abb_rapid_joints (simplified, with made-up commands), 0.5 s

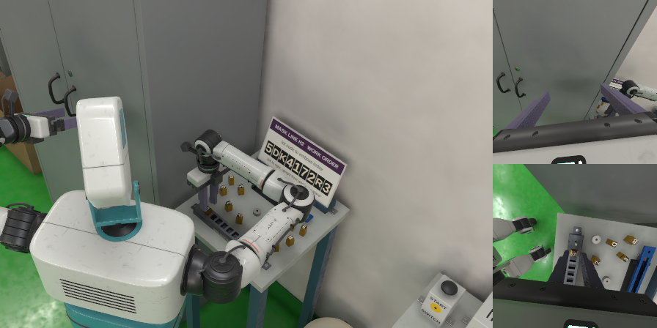R joints 84 27 -83 96 -95 95 9, 460 -90 73, 0 0 -100, 86 -51 0, 30. L joints 31 72 30 142 92 -82 -126, 392 257 404, 85 -38 -37, -26 -90 34, 128. Torso joints 360. Base. Camera -614 -406 1405, 68 13 -72, 24 -97 5
T_ROB_R: MoveAbsJ [83.9,26.6,-82.7,96.3,-94.9,95.2,9.4], v10, fine, tool0;
T_ROB_R: g_MoveTo 30.3;
T_ROB_L: MoveAbsJ [30.9,72.3,29.8,142.2,92.4,-81.9,-126.5], v10, fine, tool0;
T_ROB_L: g_MoveTo 128.0;
Set_torso [360.3];
Set_base [0.0,0.0,0.0];

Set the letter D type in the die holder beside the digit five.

T_ROB_R: MoveAbsJ [86.1,20.5,-82.1,74.5,-95.1,95.5,3.6], v200, fine, tool0;
Set_base [-0.2,0.0,0.0];
